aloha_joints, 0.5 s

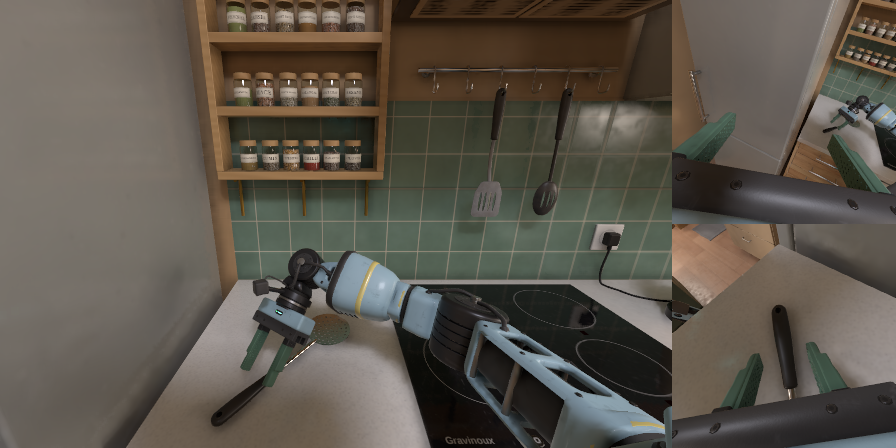R joints 98 46 -63 66 -63 89 -80, 590 -268 40, -10 70 -71, 99 14 -1, 52. L joints 73 86 42 139 -65 84 39, 271 302 428, 87 -41 -29, -43 -90 -2, 110. Torso joints 389. Head -45 17. Camera 187 -66 457, 67 -67 -30, -71 -71 0
[1.269, 1.500, 0.725, 2.418, -1.140, 1.474, 0.686, 1.00, 1.719, 0.796, -1.102, 1.151, -1.106, 1.545, -1.400, 0.48, 0.389, -0.785, 0.305]

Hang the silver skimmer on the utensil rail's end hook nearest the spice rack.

[1.269, 1.501, 0.725, 2.418, -1.140, 1.474, 0.686, 1.00, 1.751, 0.813, -1.086, 1.033, -1.103, 1.630, -1.477, 0.48, 0.389, -0.785, 0.305]
